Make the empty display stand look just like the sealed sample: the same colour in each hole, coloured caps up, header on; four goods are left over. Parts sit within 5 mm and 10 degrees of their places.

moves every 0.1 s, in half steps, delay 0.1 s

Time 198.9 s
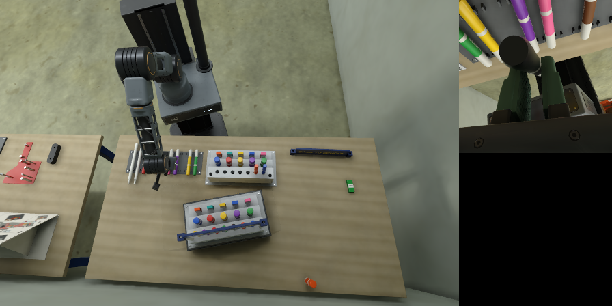C568 R419742338491593536401487508014e420636379

R590466470463500507500
R590468472464500505500
R590468472464500505500
R590468474464500505500
R592468476464500503500
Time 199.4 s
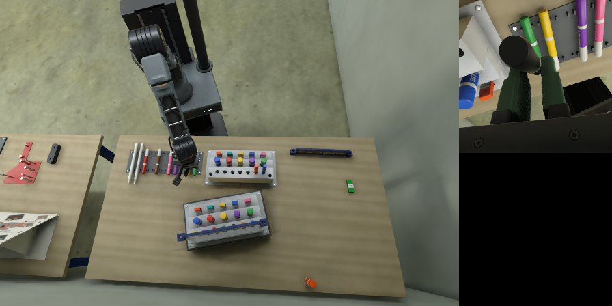C568 R444733330484599501402484513014e431629390

R594472478462500501500
R596476481462500501500
R599484485462498501500
R603490491462498499500
R604494499462498497500
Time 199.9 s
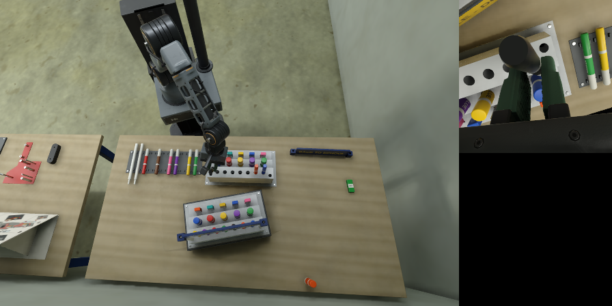C568 R470727325482592466402487518014e440628397

R606498505462498497500
R604502509464496497500
R595504511466496496500
R577508511470498494500
R559514510476498494500
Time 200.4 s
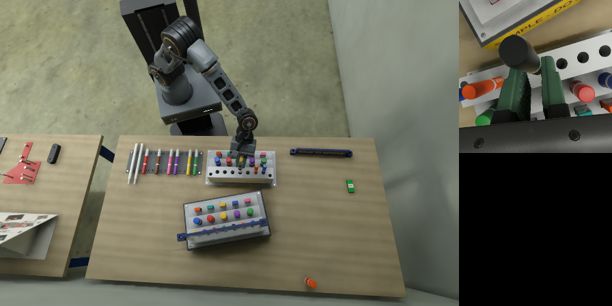C568 R498727327485576437402496518014e454633399

R532524506486498497500
R510528501
R500518500
hold
R500500500
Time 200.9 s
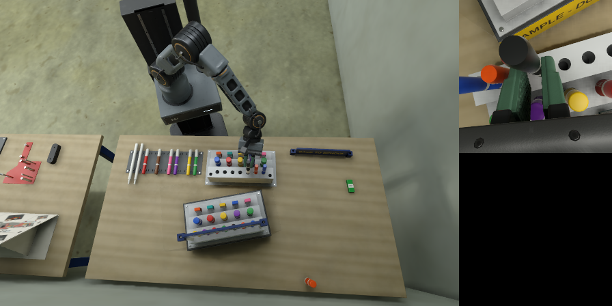C568 R504732329487571431401499517014e461637399

hold
hold
R498504500
R498510500
R500516500
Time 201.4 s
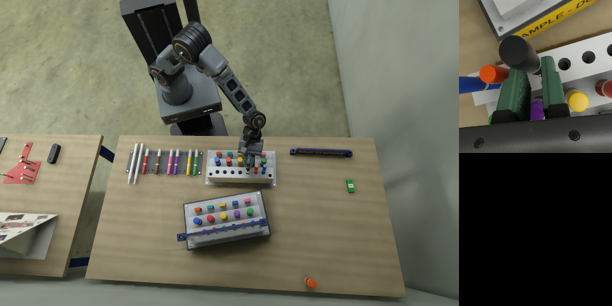C568 R504733329487571431401499517014e461638399

R500520500
R500524500
R500528500
R500530500
R500528500
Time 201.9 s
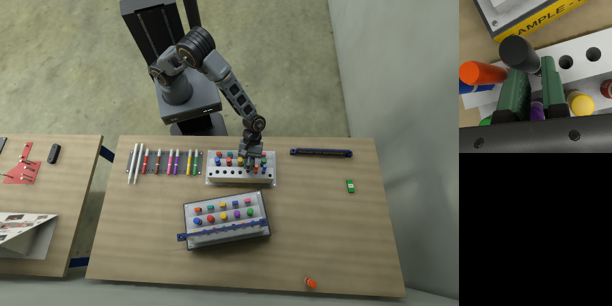C568 R504739329487571431402499517014e464640397

R500518500
R500510500
hold
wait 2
R498500500500500500510
R498500500500500500507
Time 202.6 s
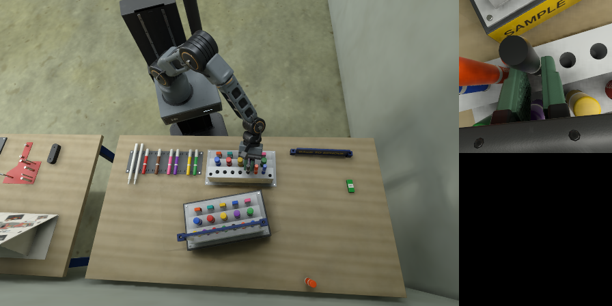C568 R504743328487571431401499517014e466643396

R500500500
hold
hold
hold
hold
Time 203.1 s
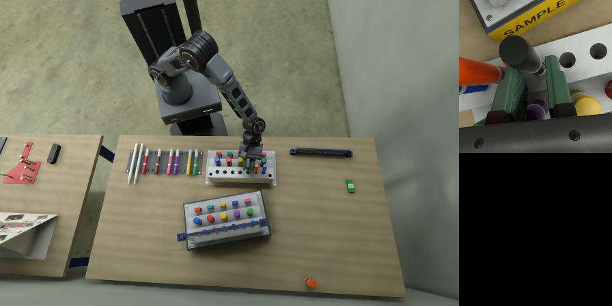C568 R504743328487571431401499517021e466643396

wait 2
R503480510
R507460521
R504452528502500498500
R494458532508500501500
R478470533520500501500
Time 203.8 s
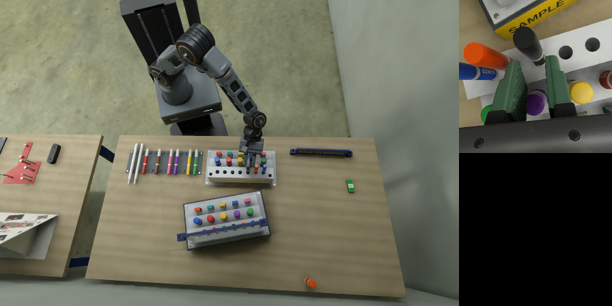C568 R505736332488571431401500517021e463638399

R464480534528500502500
R448490526534502500500
R438500520538502501500
R431504511538502503500
R429506505538502501500
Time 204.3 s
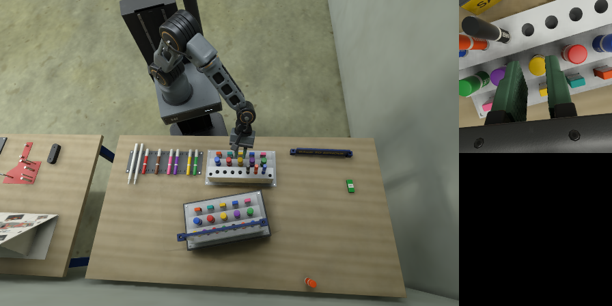C568 R494731340487587452402494517021e452630403

R428506503538502499500
R428504503538500499500
R430506503538500499500
R430506503538498497500
R431508505536498495500
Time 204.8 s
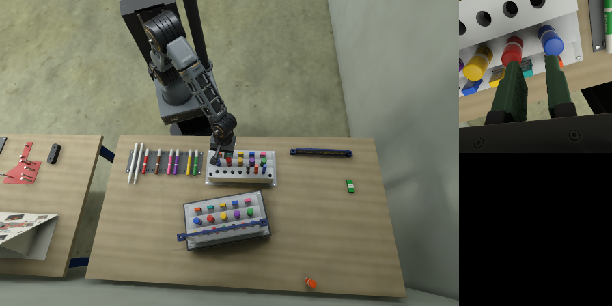C568 R475733342487598486402489515021e442628399

R433512507536498495500
R437522508536498495500
R443530506537498493500
R445536508537496491500
R447540510535496490500
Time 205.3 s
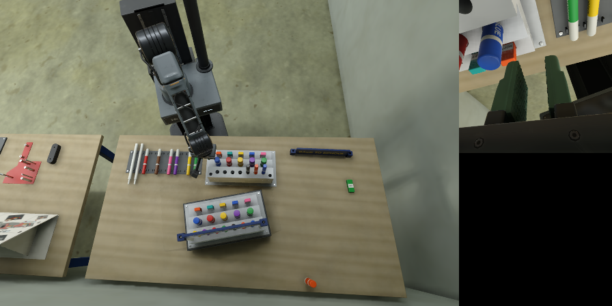C568 R457737343493598520401491510021e436631390

R449542512535498492500
R453544513535498492500
R459542511531496492500
R467540510523498492500
R481538507512500495500
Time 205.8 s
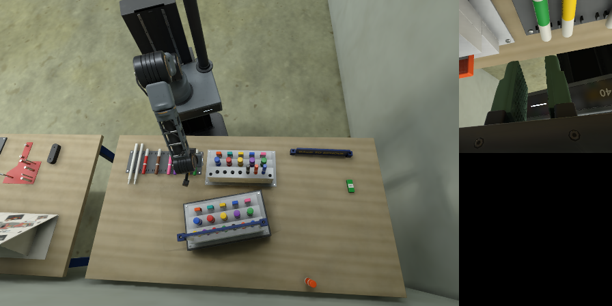C568 R444749346500586551400498505021e432641375

R492534501
R498520500
hold
R500500500500498500500
hold
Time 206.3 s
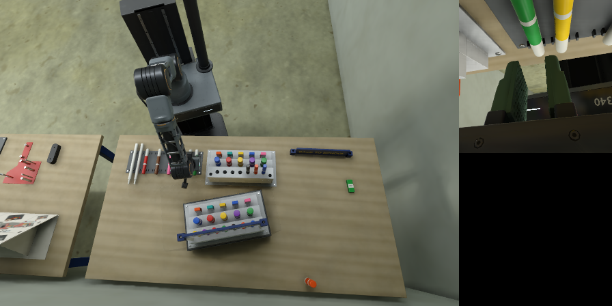C568 R441756347502583556400500505021e431646370

R500504500
R500520500
R498536500
R498542500
R500538500
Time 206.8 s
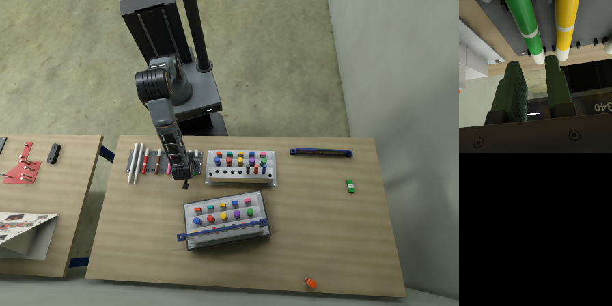C568 R441760347502583556400500504021e431649368

R500528500
R500520500
R500510500
hold
hold
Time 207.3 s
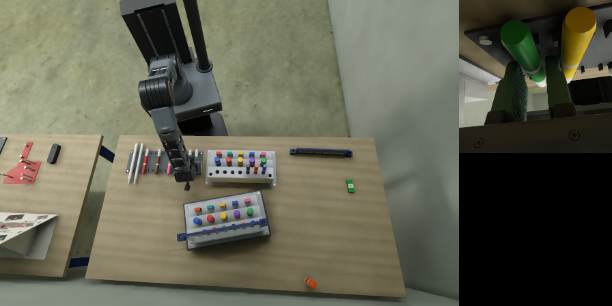C568 R441767347502583556400500504021e432654364

R500500500500502500479
hold
R500500500500500500500
hold
hold
hold
